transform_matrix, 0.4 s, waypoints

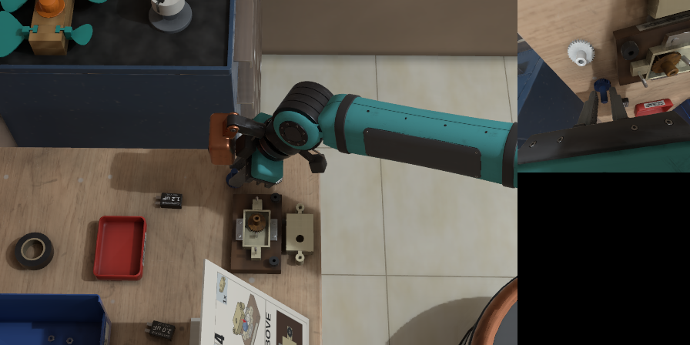R 758 -282 39, 50 -3 -86, 6 100 0, 21. Camera 719 407 1363, 0 -46 -89, -100 3 -2
matrix: -0.862 0.056 0.504 0.758 0.048 0.998 -0.030 -0.282 -0.505 -0.002 -0.863 0.039; gripper: 0.021

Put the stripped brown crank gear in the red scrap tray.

matrix: -0.861 0.058 0.505 0.748 0.051 0.998 -0.028 -0.276 -0.505 0.002 -0.863 0.073
